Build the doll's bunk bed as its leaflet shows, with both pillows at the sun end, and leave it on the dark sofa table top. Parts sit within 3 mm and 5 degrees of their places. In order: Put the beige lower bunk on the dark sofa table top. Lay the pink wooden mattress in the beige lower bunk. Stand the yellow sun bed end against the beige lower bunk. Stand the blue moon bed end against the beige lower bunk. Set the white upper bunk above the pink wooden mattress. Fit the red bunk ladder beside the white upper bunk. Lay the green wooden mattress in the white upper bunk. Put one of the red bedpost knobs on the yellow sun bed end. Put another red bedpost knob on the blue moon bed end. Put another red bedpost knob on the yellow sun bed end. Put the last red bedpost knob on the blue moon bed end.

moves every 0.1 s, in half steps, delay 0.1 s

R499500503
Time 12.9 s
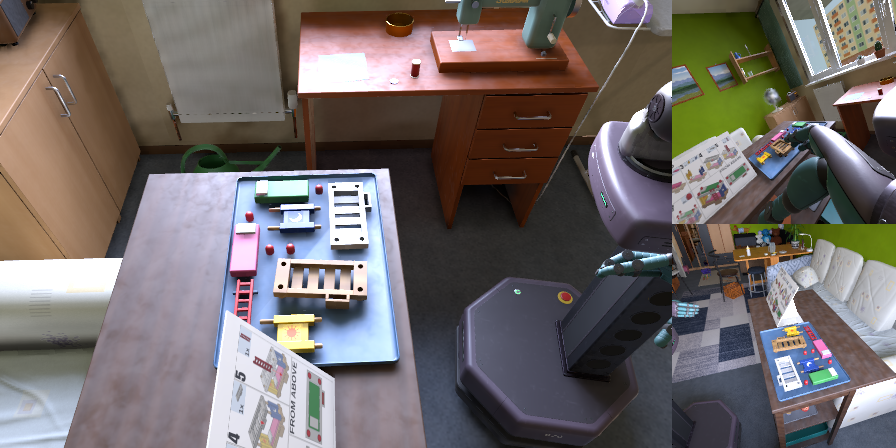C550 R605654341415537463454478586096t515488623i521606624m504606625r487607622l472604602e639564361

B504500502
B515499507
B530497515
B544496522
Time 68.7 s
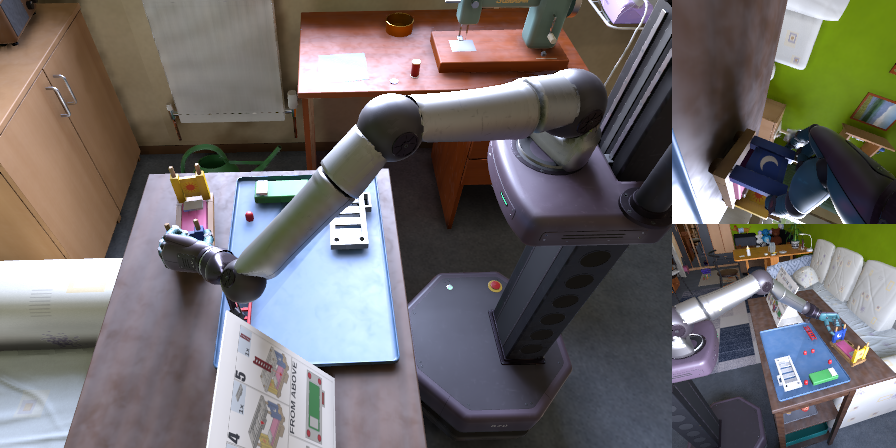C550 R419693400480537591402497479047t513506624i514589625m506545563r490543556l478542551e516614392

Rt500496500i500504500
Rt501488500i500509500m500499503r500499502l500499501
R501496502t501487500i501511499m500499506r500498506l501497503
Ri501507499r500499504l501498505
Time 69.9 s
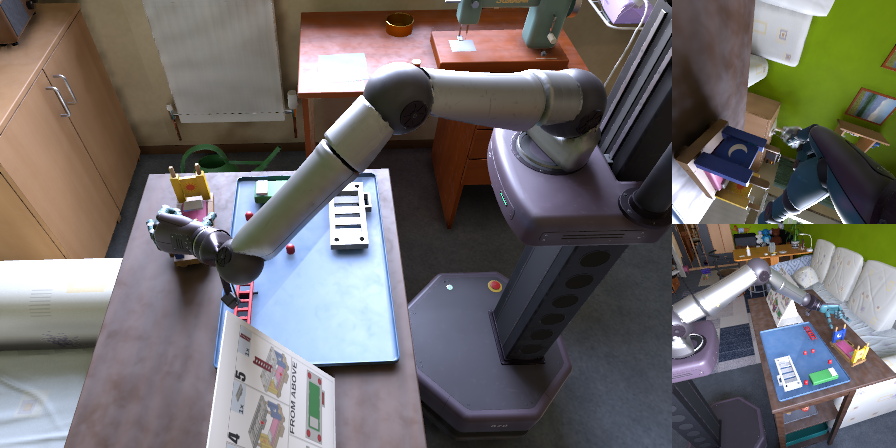C550 R420677400479540589402493480072t515488623i515605624m506543574r490540566l478539559e518603394

R549456522451516550500
R552476523448520552500
R553490525445522551500
R552498523444524550500
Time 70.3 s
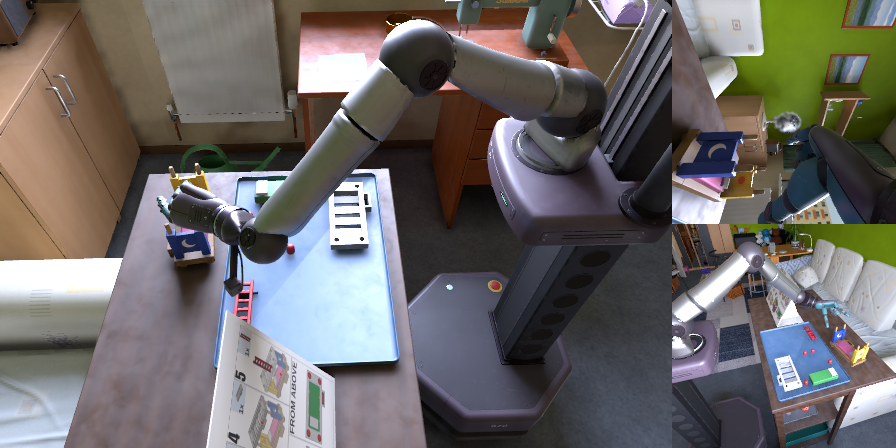C550 R427671403473556578407462495072t515487623i515605624m506543574r490540566l479539560e523589396

R553502525442526546500
R553506525443530544500
R553510525441532542500
R553512525442532539500
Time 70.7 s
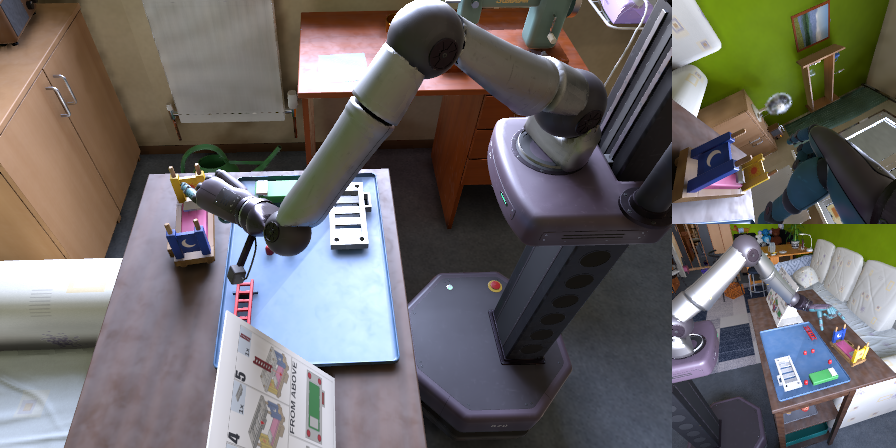C550 R436672406466572561422442525072t515487623i515605624m506543574r490540566l479539560e526583399

R552514523440532536500
R551514526439534534500
R551514526438536533500
R553516525437538528500
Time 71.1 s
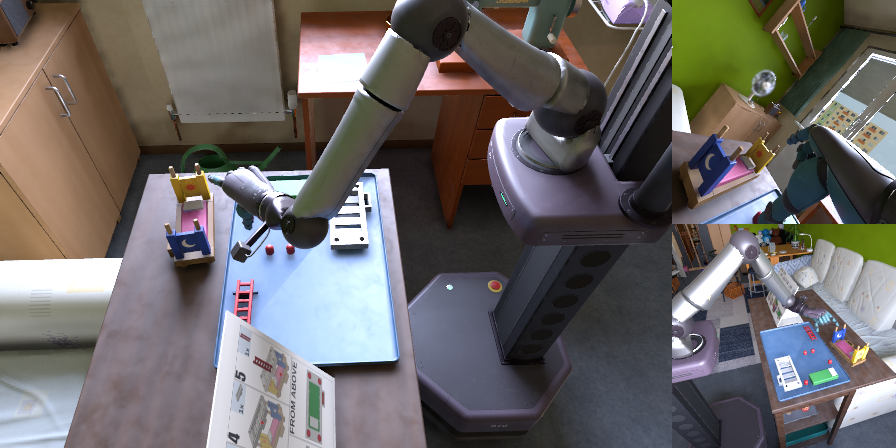C550 R444675409459581541443442558072t515487623i515605624m506543574r490540566l479539560e527579403

R553518525437540525500
R556518525439544520500
R557520527441548516500
R560520527445554511500
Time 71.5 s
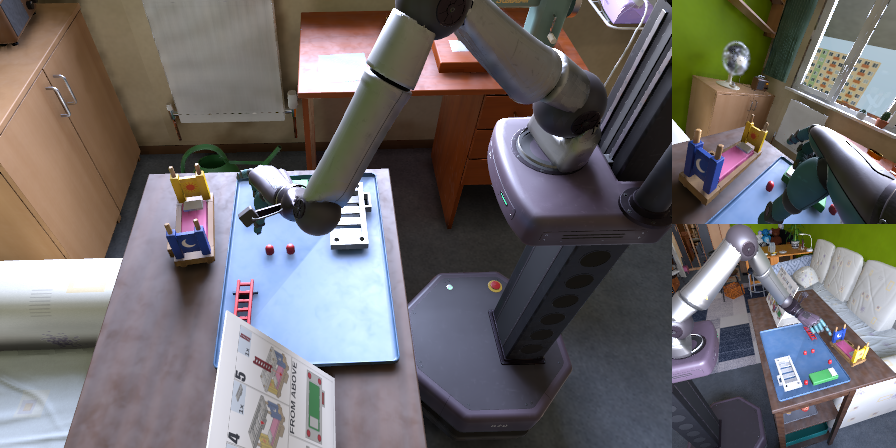C550 R452679412454586521468462587072t515487623i515605624m506543574r490540566l479539560e528575409

R562522528450558508500
R566524526455562501500
R566524526462566497500
R567524525468570492500
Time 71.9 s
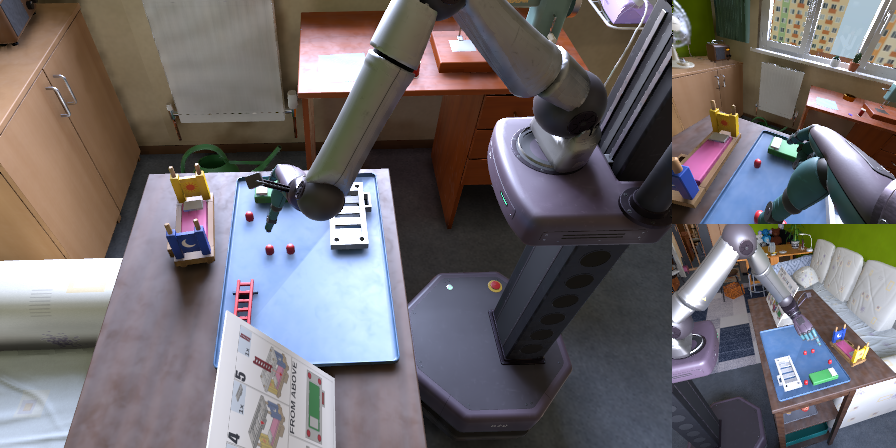C550 R463683416455589511501489599072t515487623i515605624m506543574r490540566l479539560e530572416

R567524525474572491500
R566526523481574489500
R566526523485576488500e481522515
R563526522491576490500
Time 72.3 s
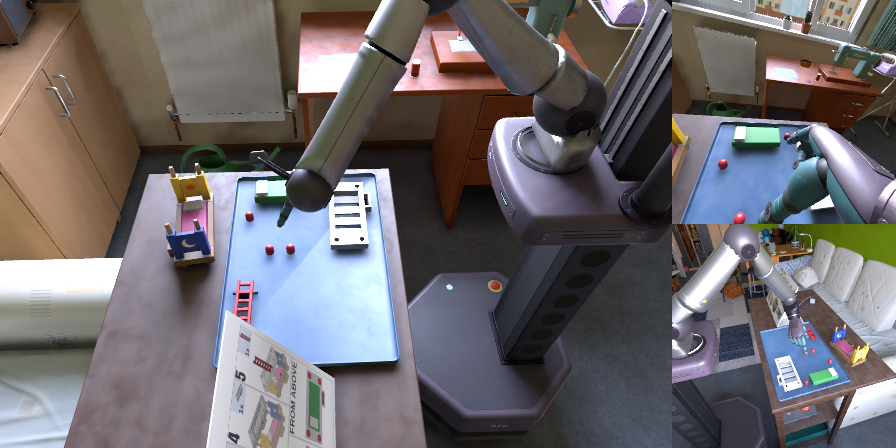C550 R474687420464592514542502591072t515487623i515605624m506543574r490540566l479539560e528573421

R563526522496578491500
R563526522502578492500
R563526522504578492500
R563526522508576494500
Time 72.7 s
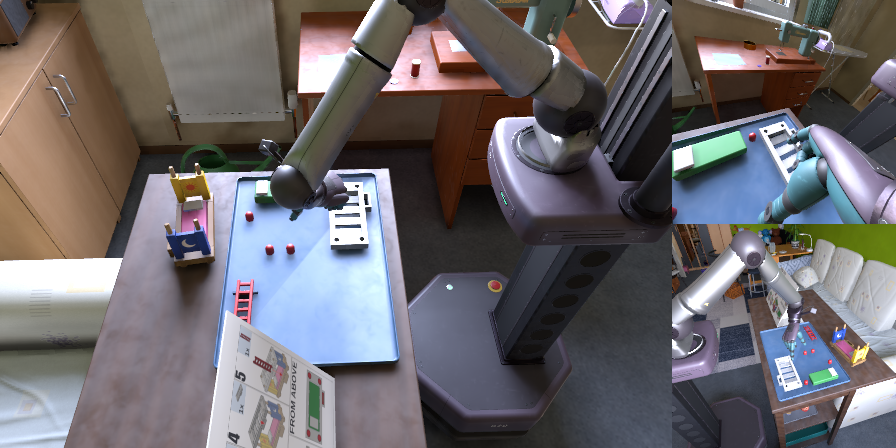C550 R485692424478594526578501563072t515487623i515605624m506543574r490540566l479539560e525577423

R563526522511576498500
R559528520513572501500
R556530518514564503500
R543532514511550502500e484530530
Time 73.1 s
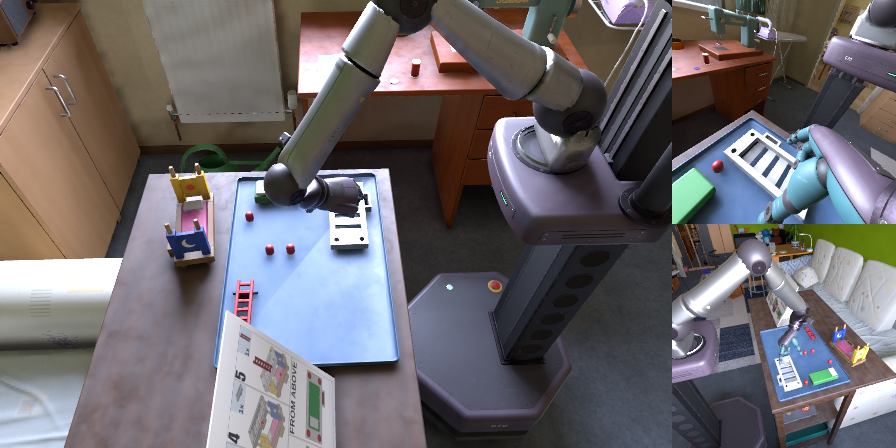C550 R496696428493592538597498524072t515487623i515605624m506543574r490540566l479539560e522583426

R531532510508534502500e485532532
R517528508504520502500
hold
R504506502
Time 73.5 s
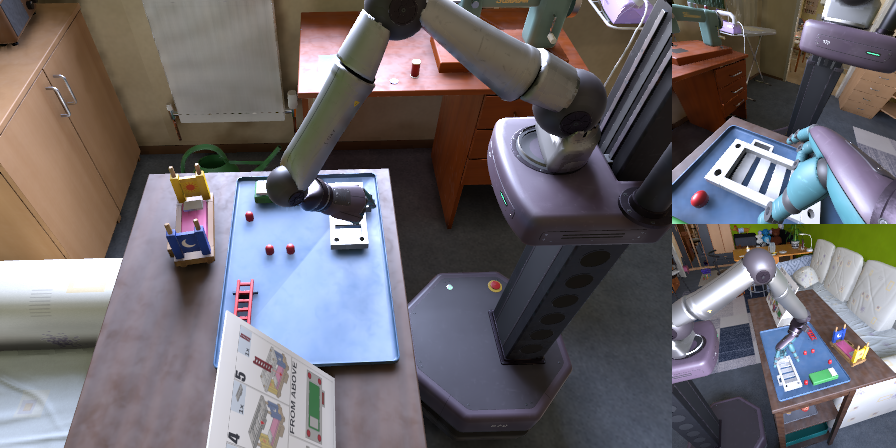C550 R501702429500590543600498505072t515487623i515605624m506543574r490540566l479539560e519587431

R503500501
hold
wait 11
R502522511t500505502i500489502
R502544518
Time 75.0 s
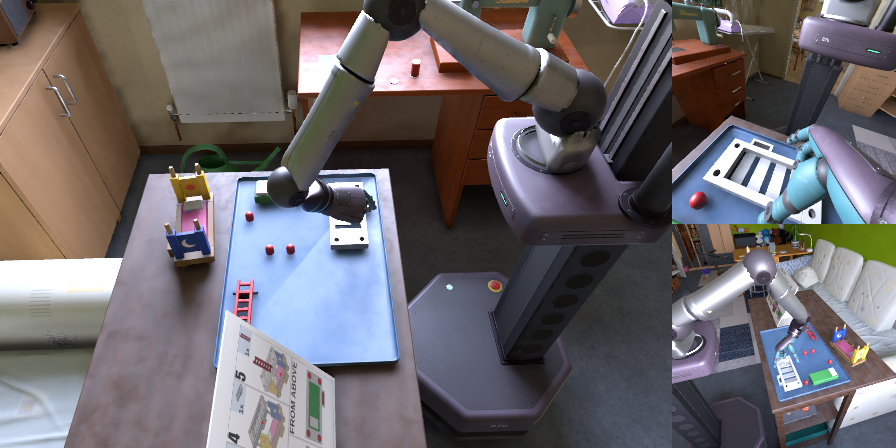C550 R501702429500590543600499504072t515487623i515605624m506543574r490540566l479539560e519588431

R500554522t500504501
R501548519t500506500i500495500
R501528512i500496500
Rt500505500i500501500
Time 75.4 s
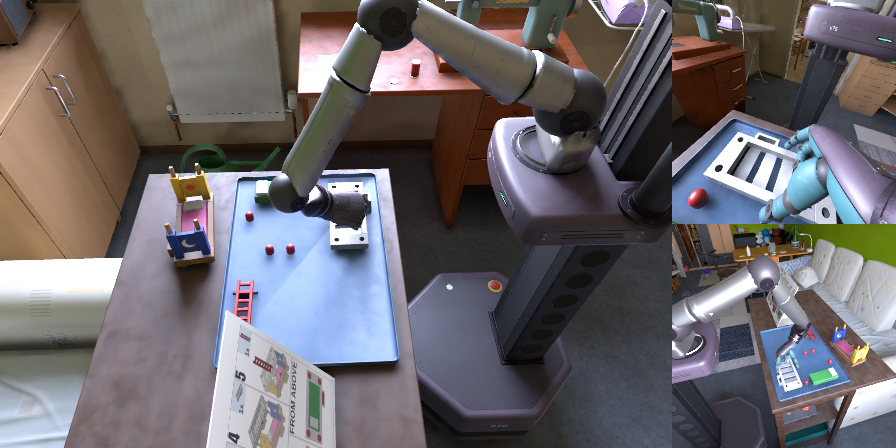C550 R501710432500590543600498504060t515494624i515594626m506543574r490540566l479539560e516593432

Rt500506502i500495501
Rt500517503i501483501m500500498r500500497l500500498
Rt501528501i502471499m500500497
Rt501531500i502470498m500500497r500500497l501500497
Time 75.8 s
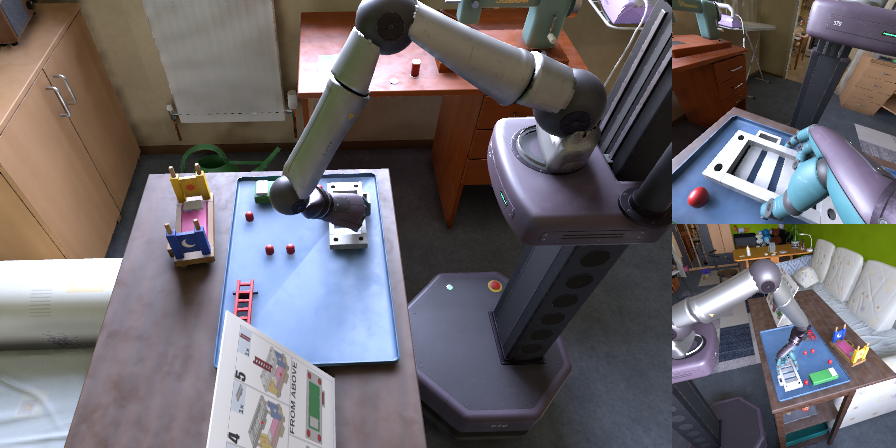C550 R501711433500590543600499504055t515497625i515592626m506543574r490540566l479539559e516595432

R503486501m500500497r500500497
R504462502m500500497r500500497l501501498
R498434501502494499500t501529500m500500497r500500497l500500498
R488414501503484501500m500500497r500500497l500500498
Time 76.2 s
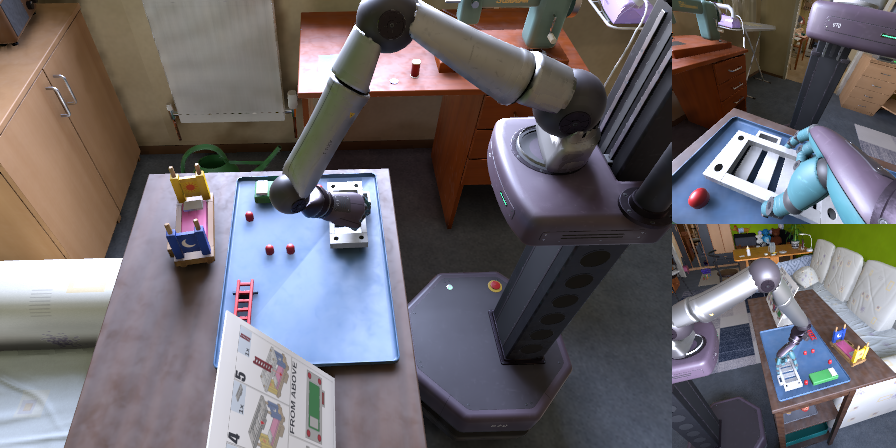C550 R501709433500590543600499504054t515499625i515592626m506543569r490540562l479540556e517593432

R473410496504468499500
R458418495507450500500m500500497r500501497l500501498
R447432493510434500500
R439446493512426504500
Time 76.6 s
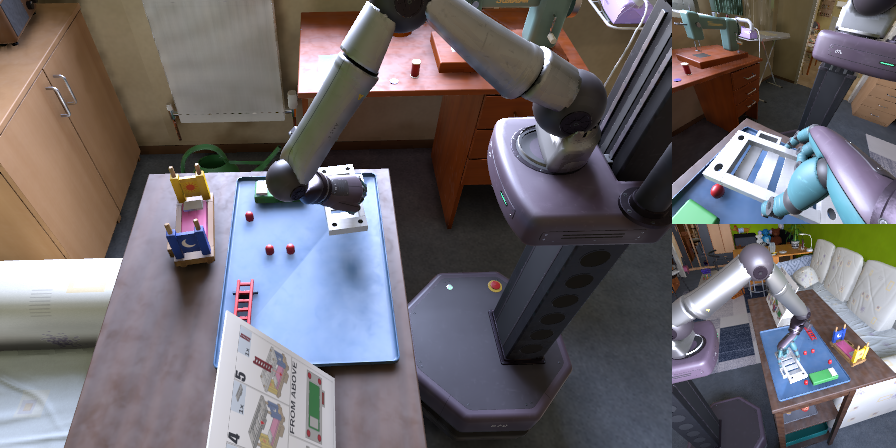C550 R497695432493589544598498519054t515499625i515592626m506543566r490540559l479540554e521584430

R437456492512424504500m500501498r500501498l500501498
R438462494512424507500
R438466494512424507500
R439468495510422508500m500501499r499502499
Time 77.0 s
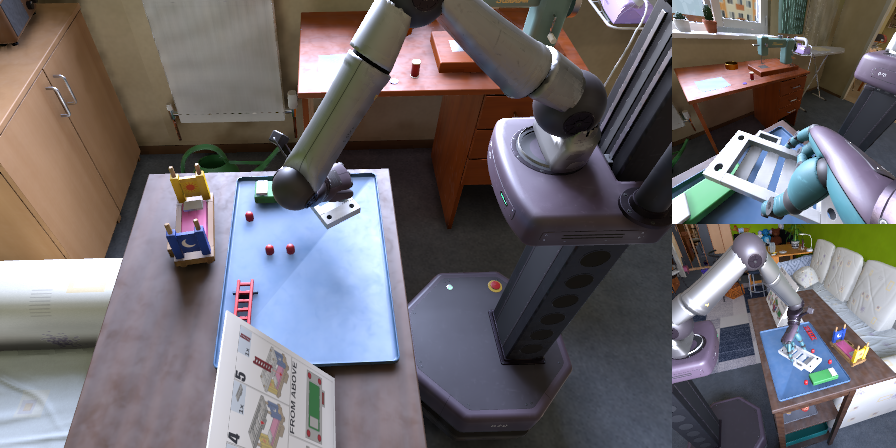C550 R486687431472586542581497559054t515499625i515592626m506544564r490542556l478541551e525578423

R437472496508422509500
R436472498507422510500
R436474498505424511500
R436472498504424509500
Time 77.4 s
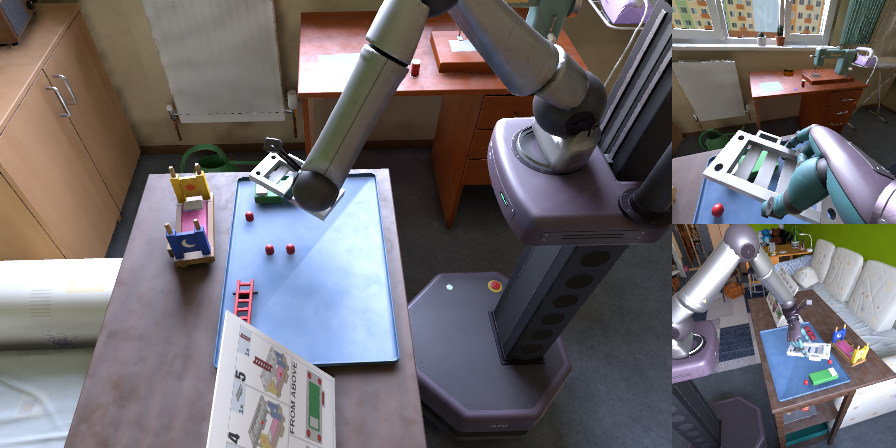C550 R474682430452583529547496588055t515499625i515592626m506545563r490543556l478542551e529572421

R435472500502422506500
R433472502501422504500
R433472502500422500500
R433472502499422498500
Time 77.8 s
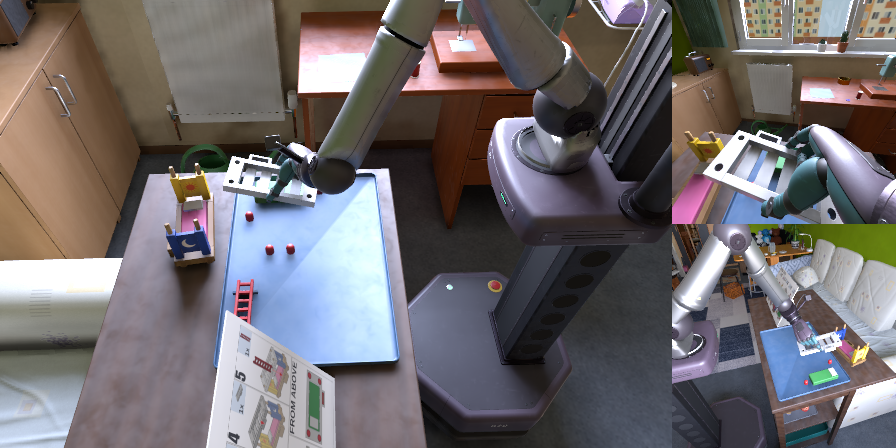C550 R462678428440580506504496600055t515499625i515592626m506545563r490543556l478542551e534566423

R431470501501422497500
R429470502499422496500
R428470500501422494500
R427470503503422493500
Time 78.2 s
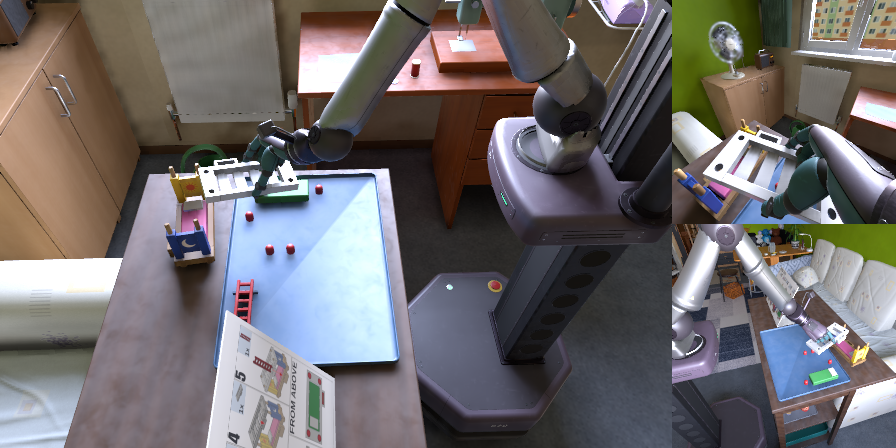C550 R450674426445581480460496592055t515499625i515592626m506545563r490543556l478542551e539563431

R426470502503422493500
R426470502506424494500
R427470499507424493500
R427470499508424494500
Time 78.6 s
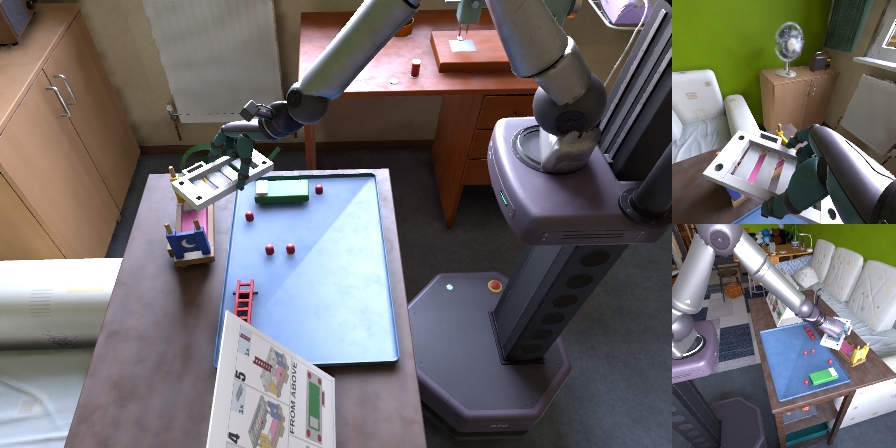C550 R438669425463584460424497565055t515499625i515592626m506545563r490543556l478542551e539564440

R426470497508422494500
R424470498509424496500
R424478498508424497500
R427492496509426499500
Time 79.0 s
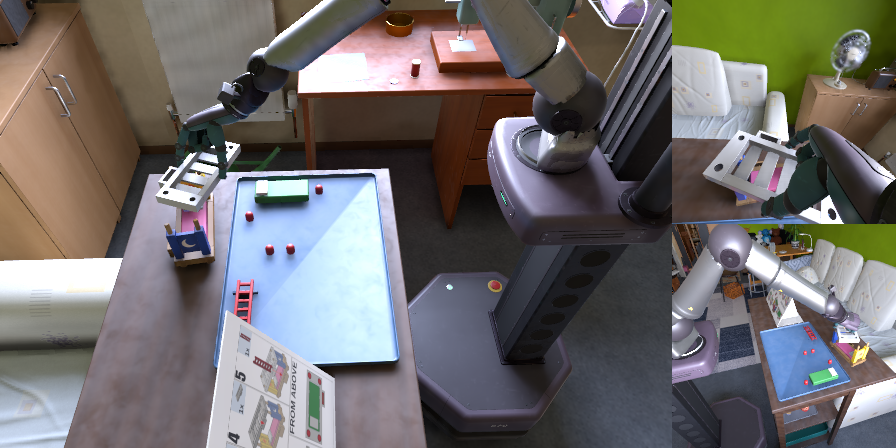C550 R426665424486588454403498525055t515499625i515592626m506545563r490543556l478542551e534572448

R440518497507438500500
R458548499506456501500
R478562500503474501500
R493558500
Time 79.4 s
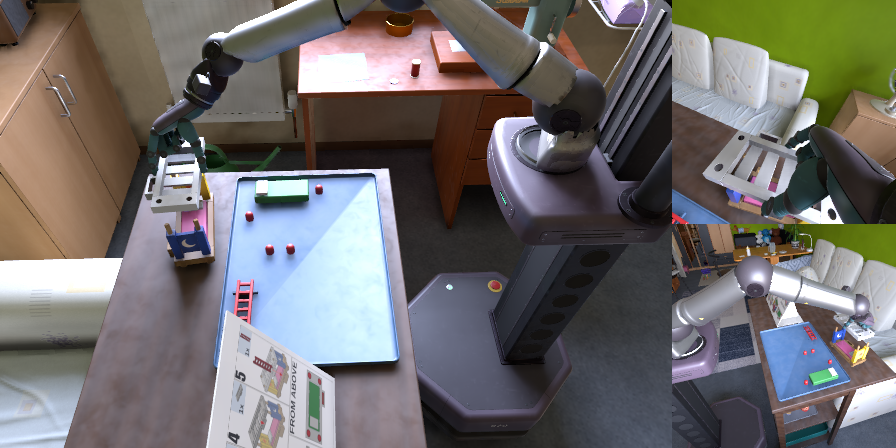C550 R416667423504590457401499487055t515499625i515592626m506545563r490543556l478542551e523589452

R497538499
R502520499
hold
hold
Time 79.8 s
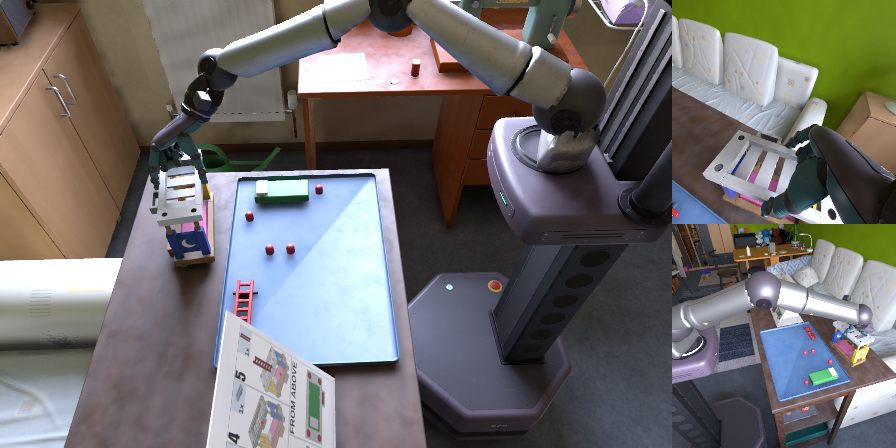C550 R414675423507590457402499482055t515499625i515592626m506545563r490543556l478542551e520597452

hold
hold
R500498500500502500500
R498498501
R498502501
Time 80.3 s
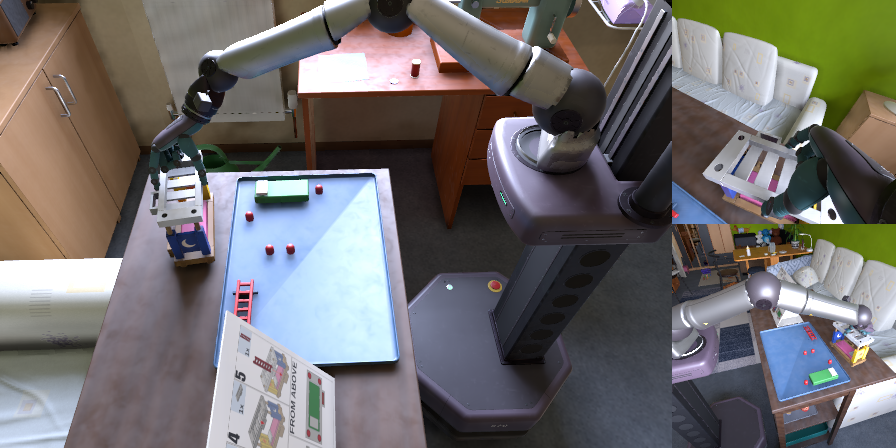C550 R414676423506590457402499482055t515499625i515592626m506545563r490543556l478542551e520597452

R500510500
R502522499
R502530499
R503536501
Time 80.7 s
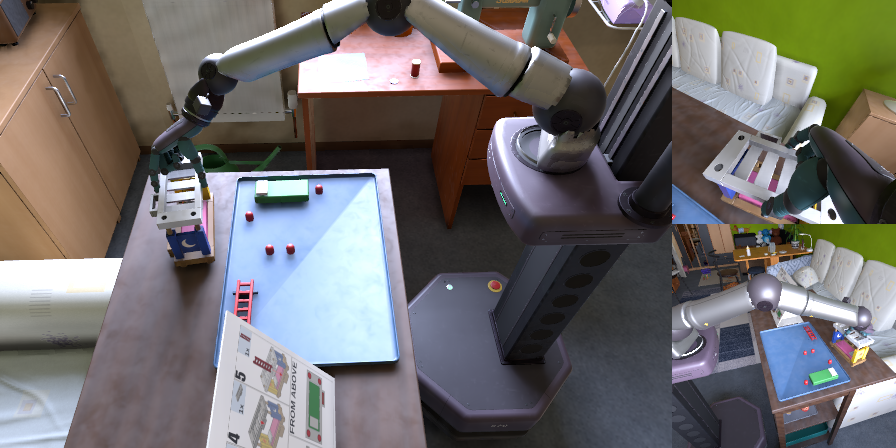C550 R414678423506590457401499483055t515499625i515592626m506545563r490543556l478542551e519598452

R501538502
R501532502498502501500
R501522502
R503510501
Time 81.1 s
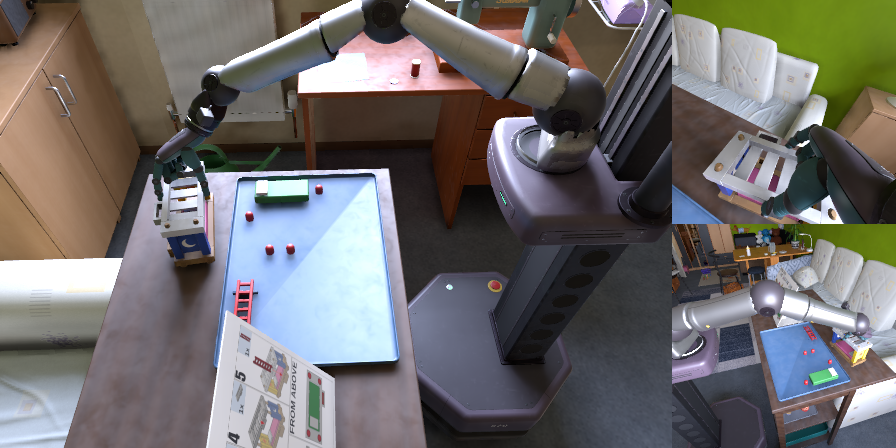C550 R414684423506590457401499483055t515499625i515592626m506545563r490543556l478542551e518602453

R503504501500500500500
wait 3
Rt500514501i501485500
R504500499t499500500i499500500
R504496499t500498500i500502500
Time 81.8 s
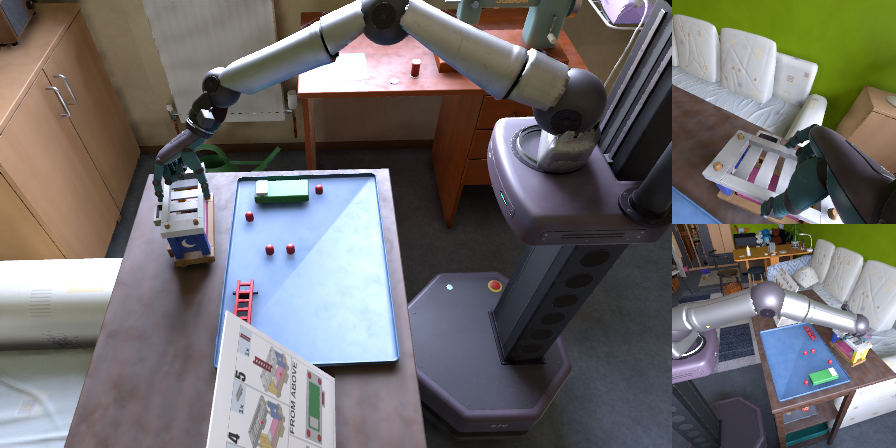C550 R414685423506590457401499483055t516498625i515592626m506545563r490543556l478542551e518603453

R504492499t500496500i500504501
R503480501t500493499i500509499m500499503r500499502l500499501
R503468501t500493498i501511497m500499507r501496503l500499503
R503458501i501507498m500498507r500499505
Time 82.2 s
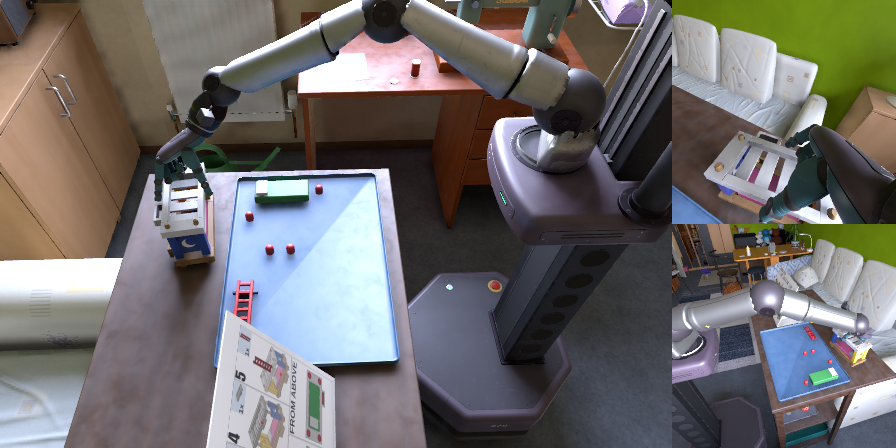C550 R414683423506590457401499483066t515492624i515600625m506544564r490542557l478541552e518602453

R503460501m500499507r500499504l501498506
R502470499t500499500i500503499m500500505r500501505l501500503
Rr500499505l500501503
Rt500499500r500499504l500500502
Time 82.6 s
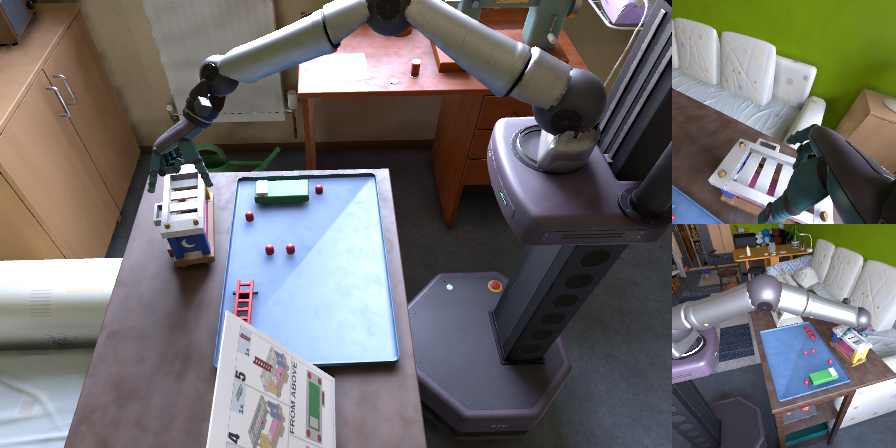C550 R414678423506590457401499483071t515489623i516605624m506543573r490541563l478540557e519598453

Rm500500501r500500502l501499503
Rr500500501
hold
R506486498501500502500t499511501i499489501
R510466493504502507500
R521456481511506517500t500514501i500486501
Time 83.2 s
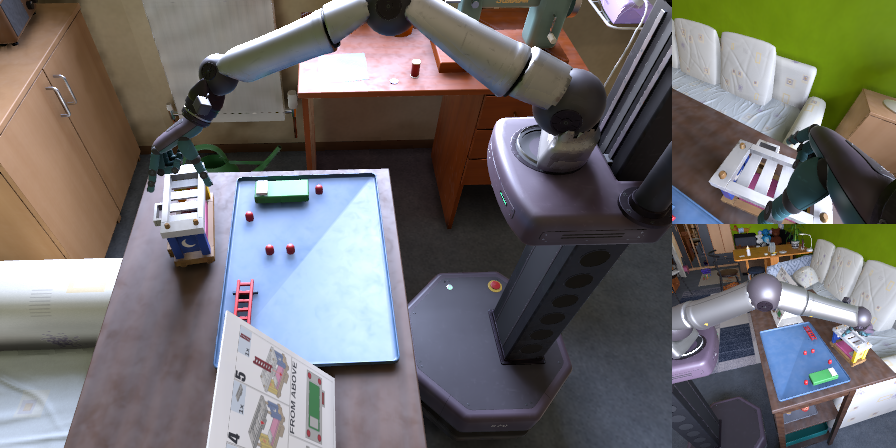C550 R414677423506590457401499483068t515490624i515602625m506543574r490540566l479539560e519598452

R539464461520510533500t500512500i500487500
R560484445529514546500t500512500i500488500
R574504431535518556500t500507500i500494500l500500499
R588514419536518553500t500501500i500498500l500499500
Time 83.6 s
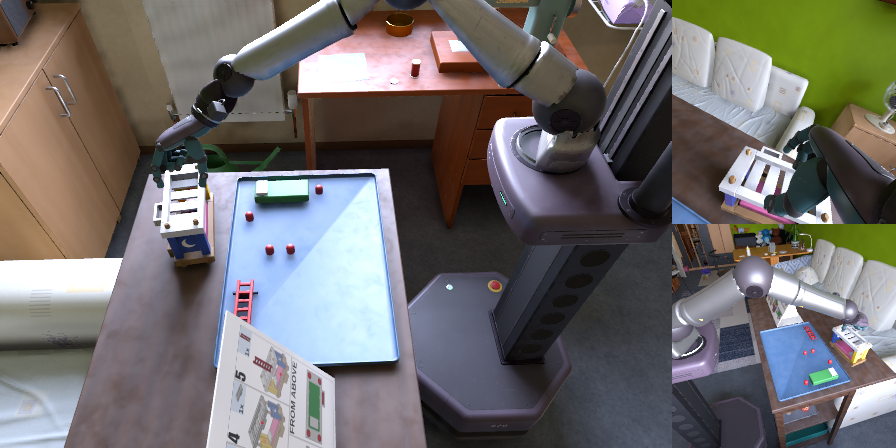C550 R418672418490593465402485487041t515507625i515584625m506543574r490540566l479539560e526585454

R596518406531518539500t501506500i501492500l500500499
R600520398520514515500t501518498i502481498m500500497r500500497l500500498e502464446
R594524400508510483500t500501500i500499500m499500500r500500501l500501500e504444398
R585536411495506457500t499496500i499507500m500500501r500500501l500500501
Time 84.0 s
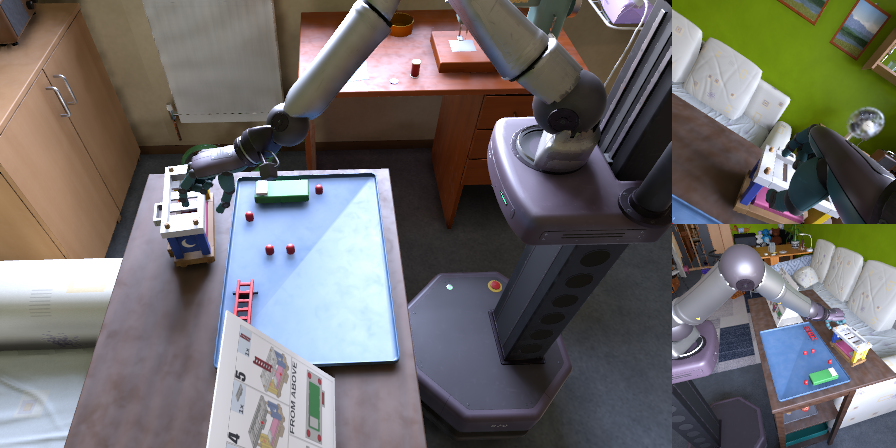C550 R432674404465592485407463492028t515516624i516574625m506543574r490540565l479539559e530579454

R569550427489502447500
R553562443488500453500t500497500
R534574460491500465500i500502500
R519580478494500480500
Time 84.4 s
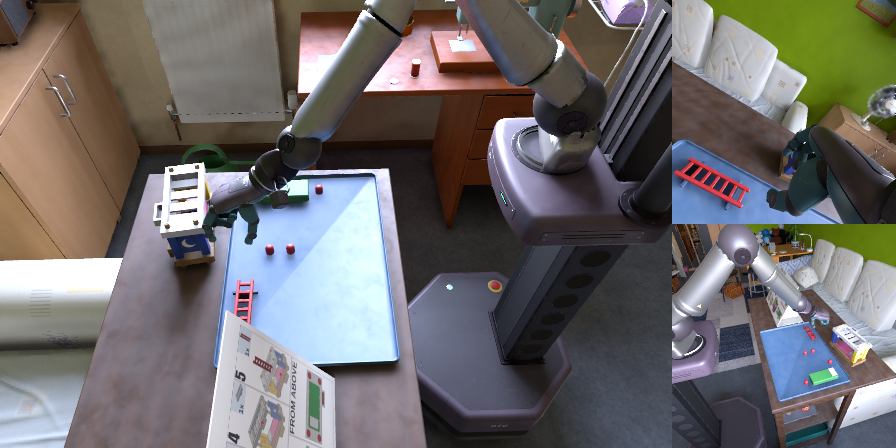C550 R445683390488598481401487495034t515513624i515580625m506543574r490540566l478539560e530571434

R512584492
R504576499
R504560502
R503540501500500500500
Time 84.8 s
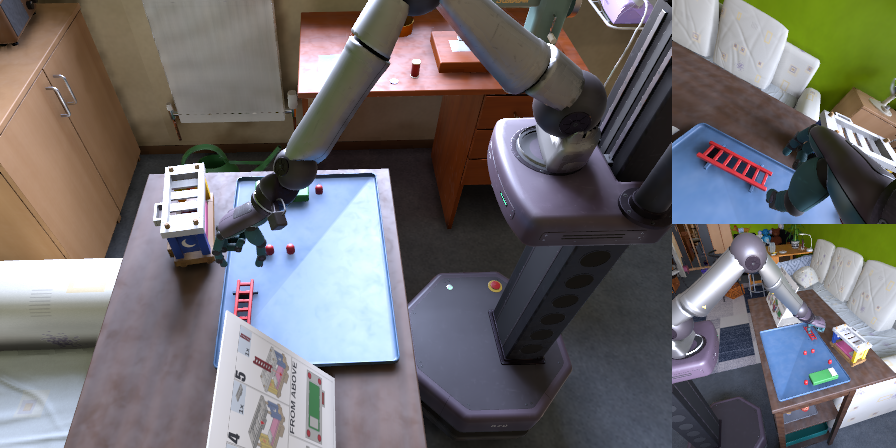C550 R448697387497598479400496495035t515512624i515581625m506543574r490540566l478539560e524579432

R501520502
R501508502
hold
hold
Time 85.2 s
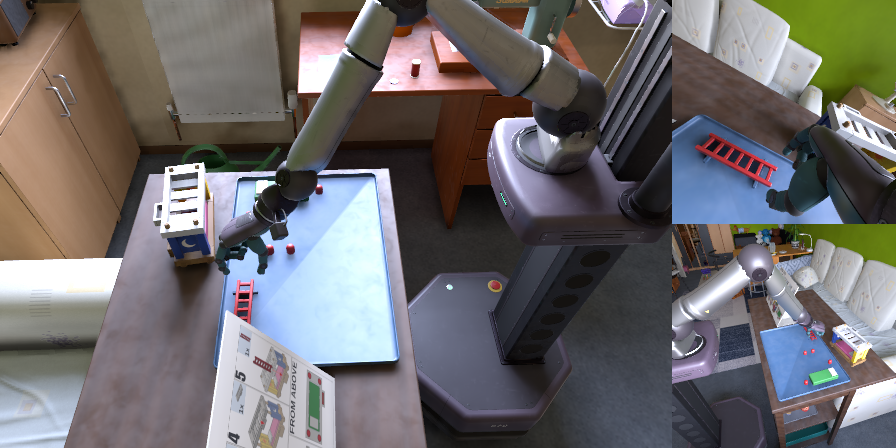C550 R448702387497598479400496495035t515512624i515581625m506543574r490540566l478539560e522584435

hold
R501522497t500505500i500495500
R501544494
R500554493t500505500i500495500e473556518
R501546494t500504500i500495500
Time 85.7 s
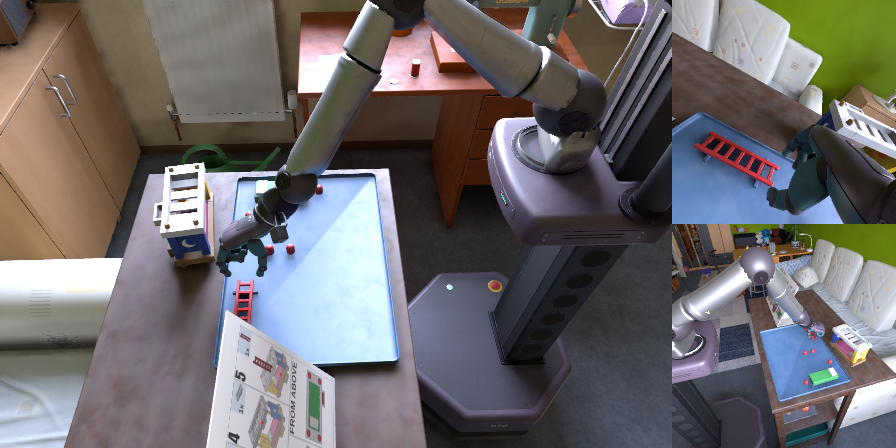C550 R448705387498598479400497495030t515516624i515578625m506543574r490540566l478539560e520587435

R501526497t500504500i500495500
R503512498t500504500i500496500
Rt500504500i500496500
Rt500504500i500496500
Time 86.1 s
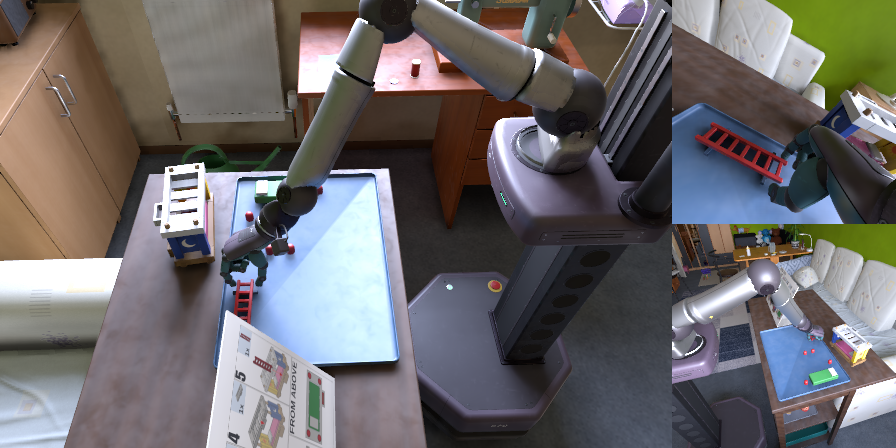C550 R448711386498598479400496495023t515520624i515572625m506543574r490540566l478539560e517593438

Rt500504500i500496500
Rt500504500i500495500
Rt500503499i500497499
R501500502t500508498i501492498m500500497r500500498l501500498
R501486502t501513497i502488497r500500497
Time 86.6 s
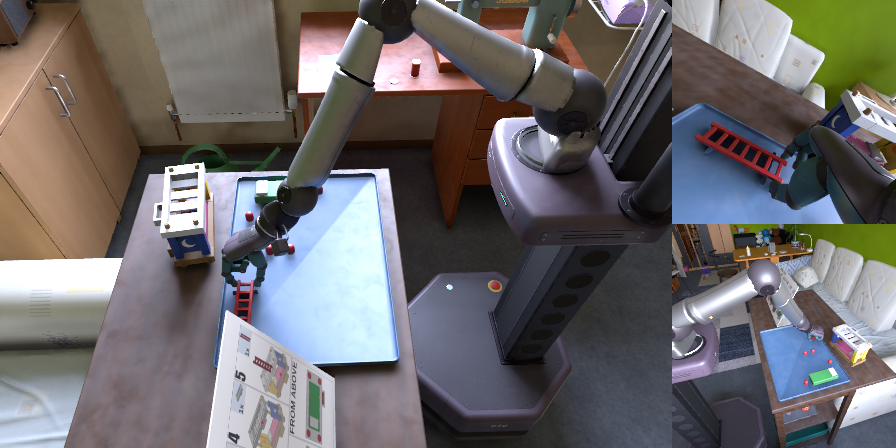C550 R448711386497598479400496495018t515523624i515569625m506543574r490540566l478539560e517593438

R501460502m500500497l501500497
R503432501t501513497i501488497m500500497r500500497
R503412501m500500497r500500497l501500497
R503402501m500500497r500500497
